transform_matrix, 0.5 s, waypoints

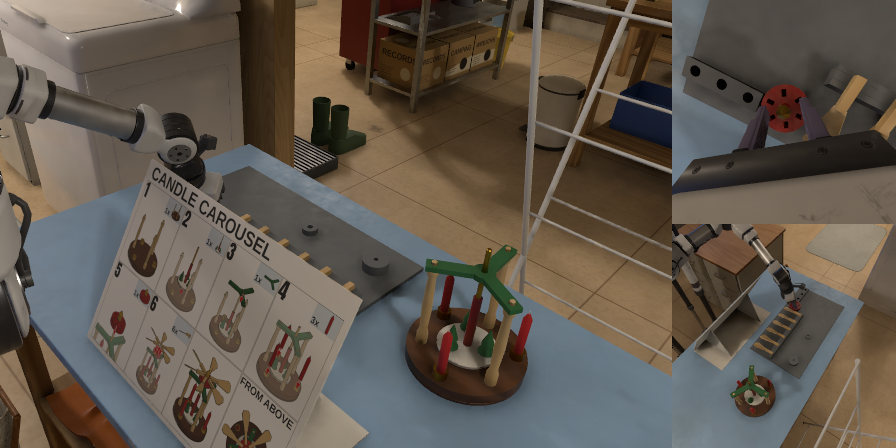R 700 368 44, 27 23 -93, 64 -77 0, 43. Base. Camera 199 -473 685, 60 57 -56, 71 -70 5
matrix: 0.721 0.638 0.273 0.700 0.595 -0.770 0.228 0.368 0.356 -0.002 -0.935 0.044; gripper: 0.043
base: 0.000 0.000 0.000

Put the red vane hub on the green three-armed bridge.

matrix: 0.721 0.637 0.273 0.700 0.595 -0.771 0.228 0.368 0.356 -0.002 -0.935 0.044; gripper: 0.000
